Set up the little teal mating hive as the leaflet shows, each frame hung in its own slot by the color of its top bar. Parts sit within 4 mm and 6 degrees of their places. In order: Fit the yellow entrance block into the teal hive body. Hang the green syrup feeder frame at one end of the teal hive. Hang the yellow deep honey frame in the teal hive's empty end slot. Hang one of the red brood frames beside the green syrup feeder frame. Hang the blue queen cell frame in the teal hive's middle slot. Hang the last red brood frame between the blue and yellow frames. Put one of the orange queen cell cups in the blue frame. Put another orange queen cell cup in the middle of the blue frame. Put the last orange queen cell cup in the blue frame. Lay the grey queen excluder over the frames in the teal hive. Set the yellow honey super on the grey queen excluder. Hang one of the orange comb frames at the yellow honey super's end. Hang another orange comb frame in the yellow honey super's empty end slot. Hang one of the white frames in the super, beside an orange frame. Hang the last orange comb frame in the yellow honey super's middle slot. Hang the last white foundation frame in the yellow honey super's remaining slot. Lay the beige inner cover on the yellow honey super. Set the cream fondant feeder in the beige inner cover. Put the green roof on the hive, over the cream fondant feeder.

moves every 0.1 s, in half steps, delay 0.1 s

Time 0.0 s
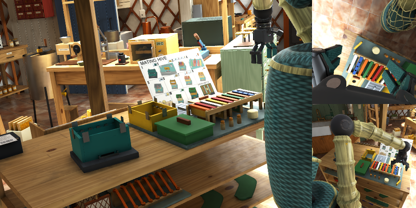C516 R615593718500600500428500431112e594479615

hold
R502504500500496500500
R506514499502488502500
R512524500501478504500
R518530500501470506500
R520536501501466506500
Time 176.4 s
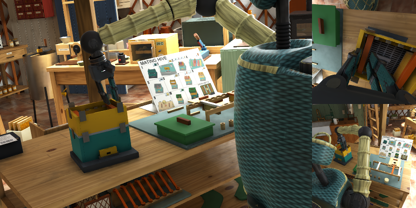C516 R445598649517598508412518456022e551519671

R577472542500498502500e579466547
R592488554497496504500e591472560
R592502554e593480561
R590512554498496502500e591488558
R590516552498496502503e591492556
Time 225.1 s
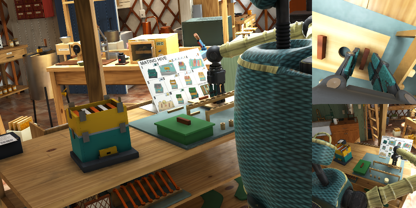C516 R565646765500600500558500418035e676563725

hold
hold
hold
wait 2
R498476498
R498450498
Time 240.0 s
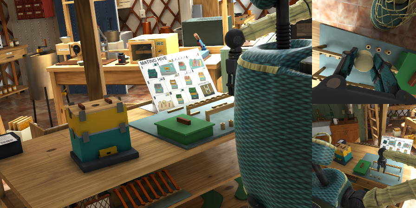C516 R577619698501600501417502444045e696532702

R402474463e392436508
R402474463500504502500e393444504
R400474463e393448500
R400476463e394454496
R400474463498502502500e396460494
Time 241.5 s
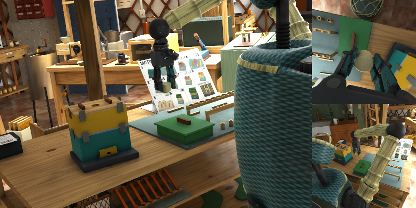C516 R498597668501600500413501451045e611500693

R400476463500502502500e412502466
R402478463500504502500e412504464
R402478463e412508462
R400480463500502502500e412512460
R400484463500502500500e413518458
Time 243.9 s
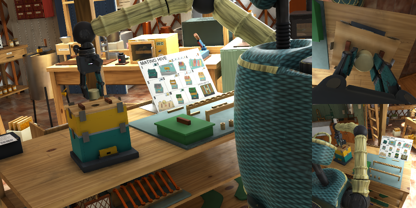C516 R430592642500600500410500456045e547515663

R502526500
R502522500
R502518500
R500516500e497508506
Re497506506
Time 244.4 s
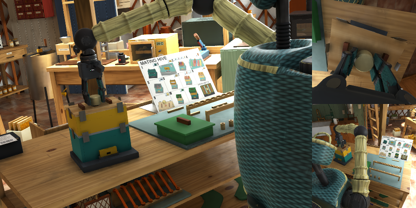C516 R430598642500600500410500456045e547517663

R500502500
hold
hold
R500500500502500500513
hold
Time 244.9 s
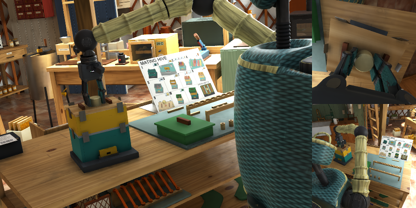C516 R430599642500600500410500456045e547517664

R500498498500500500500
hold
R500496500
R500484500
R504466501
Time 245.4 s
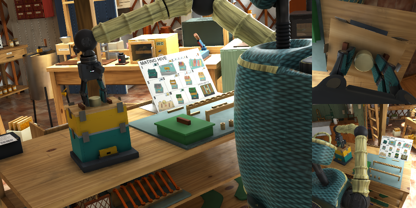C516 R430598642500600500410500456058e547517664

R518450504
R535448513500498500484e536472515
R561464524e558468534
R584488533500496500500e577464546
R596502535e584466551
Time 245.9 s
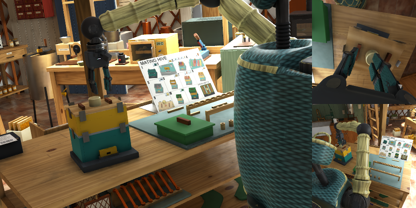C516 R440588646500600501411500455042e555510667

R598508535498494498500e584472549
R594518535498494498500e581480547
R592524534500494498500e579484547
R592534534500494498500e575490546
R589540532500494498500e571496542
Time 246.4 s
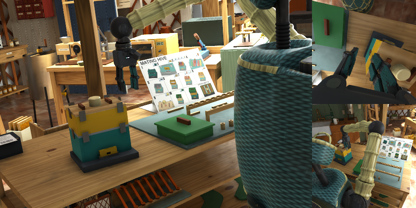C516 R466592655499600501413500450042e578503680

R585546531e565500539
R585548531500496498500e564502539
R583550531498494498500e564506539
R583552529e562508534
R583552529500496498500e560510532
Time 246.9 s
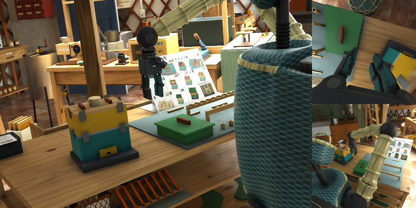C516 R489606664500600500416500446042e596503691

R581552529500494498500e560512532
R579554529e557514530
R575556528500496500500e553514527
R562552522e541514524
R548546516500498498500e528514520
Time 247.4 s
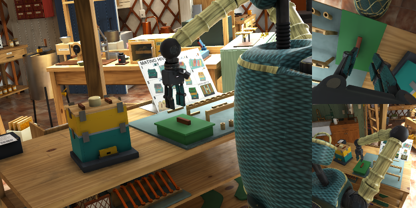C516 R511620672500600500418500443042e613506700

R529538510500498498500e510512513
R511528506e501508506
R504514501e498504502
hold
hold
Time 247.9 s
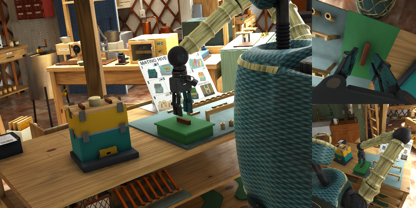C516 R516628675500600500419500442042e616510703

hold
R498518498
R499534496
R499536496
R498528498e485510506
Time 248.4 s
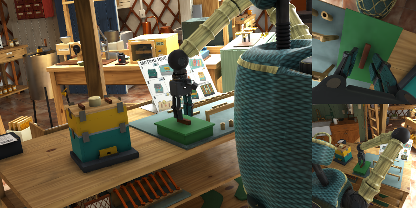C516 R516633674500600500419500442042e614510703

R500524498e487512506
R500520500e489508505
R500512500e494504501
Re498502500
hold
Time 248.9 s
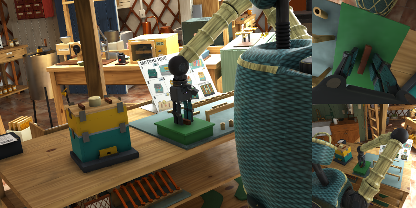C516 R516638674500600500419500442042e611512704

R500498500500500500460
R498500500500500500460
R498500500500500500460
R500500498500500500471
R500500498
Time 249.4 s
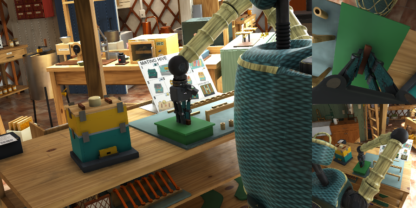C516 R516638674500600500419501442016e611512704

hold
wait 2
Re505510511
Re511528526
Re515542536
Re517548539
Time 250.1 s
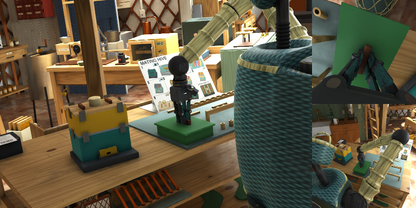C516 R516638674500600501419501442016e612515707

Re515550536
Re516550534
R498496500e512548530
R500478500e518524516
R500454498e520496501
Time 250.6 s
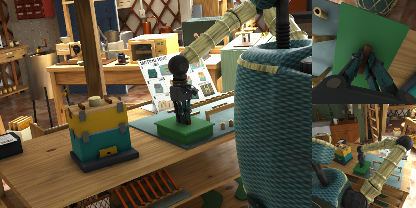C516 R516637674500600500419501442016e616528716

R498422498500502500500e526472487
R495400495e525462479
R485394488500508500500e514456474
R475398479500516500500e496452467
R462402469502522500500e479448459
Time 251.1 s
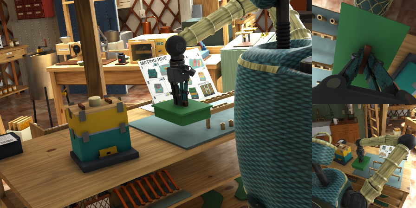C516 R514614672500600500416500446016e622521713

R453408462502528500500e468448455
R449412459500532500500e460448452
R445416456500534500500e458450448
R445424456500534500500e457452446
R445432456500536500500e457456446
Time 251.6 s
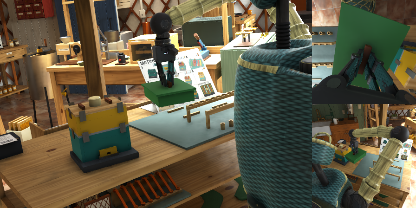C516 R501590662501600501404501472016e613507701

R447442457500536502500e456460448
R449454459500536502500e456466448
R451466461500536502500e458470450
R453474462500536500500e458474450
R455480462500536500500e458476450
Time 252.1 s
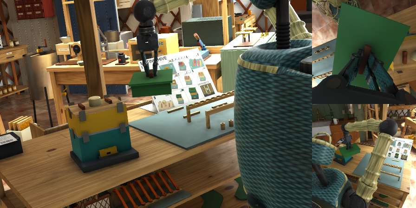C516 R487577650501600500400501507016e601497686

R454486464500536500500e458478452
R454490464500536502500e458480450
R453492462500536502500e458484448
R453492460502536500500e454486448
R451492459502536500500e455488446
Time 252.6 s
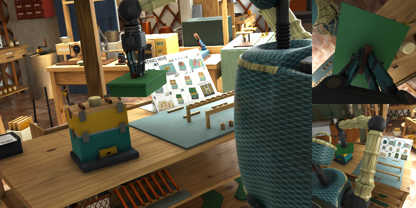C516 R474575640501600500409501541016e589491672

R449494459500536502500e455490446
R449494457500536502500e453494443
R447494457500538502500e453494441
R445494456500538500500e451498441
R445494456500536500500e451502441
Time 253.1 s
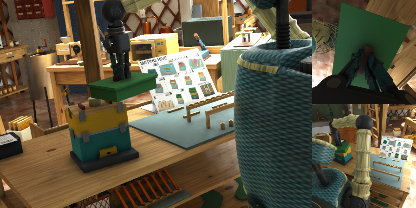C516 R460573628500600500429501570016e576489656

R447498457500534502500e453504443
R453498462500530502500e460504448
R460496467502526502500e466506455
R471496476502520502500
R482496484500514500500
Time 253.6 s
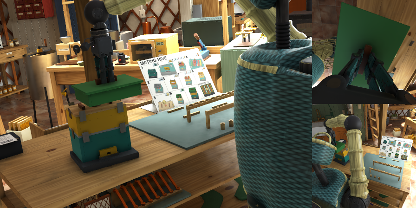C516 R447573617500600500452500588016e564490642

R493496493
hold
hold
hold
hold
hold
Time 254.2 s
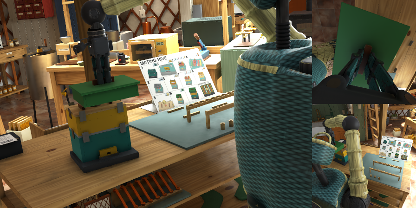C516 R446573616500600500456500590016e561491639

hold
R487500521
R472502545
R458506571e472532531
R450510586500500502500e467542538
R451514584e465544536
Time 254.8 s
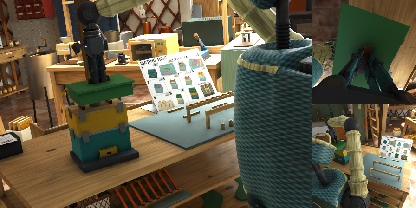C516 R439574628501600500456501590016e557495642

R458520573e466540528
R472528547e476528517
R485532522e487518510
R497530506
R500526500
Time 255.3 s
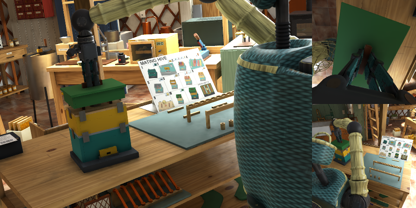C516 R430581642500600499456500590016e550505649

R502524498
R500520500
R500510500
hold
hold
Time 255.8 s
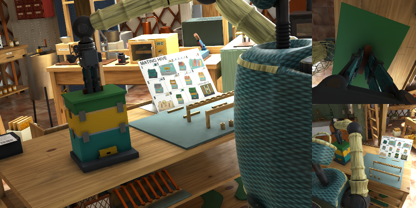C516 R430586642500600500456500590016e549506650

R502500500500500500514
hold
hold
R500500498
R500488498
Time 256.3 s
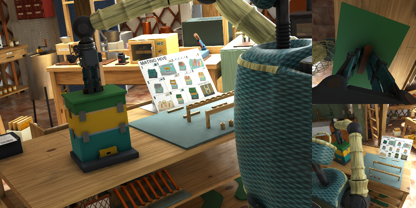C516 R430586642500600500456500590030e549506650

R500464498
R505436491e513484494
R512418473e520476484
R519418462500500500530e523470479
R522430456500500500500e522474487
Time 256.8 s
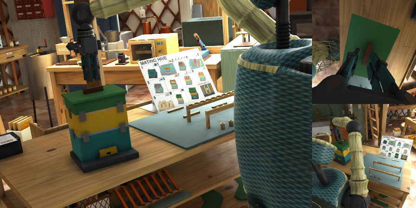C516 R432572638500600500456500590030e551502647

R517446460e519482492
R512464473
R506480485
R503492492
hold
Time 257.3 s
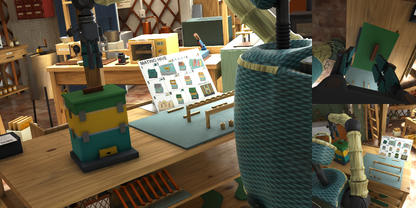C516 R436561630499600500456500590060e556497644

hold
hold
hold
hold
hold
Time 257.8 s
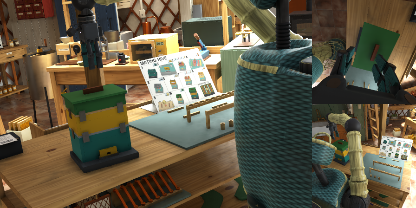C516 R436561630500600500456500590060e556497644

hold
hold
hold
hold
hold
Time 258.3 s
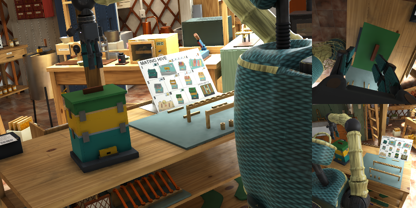C516 R436561630500600500456500590060e556497644

done
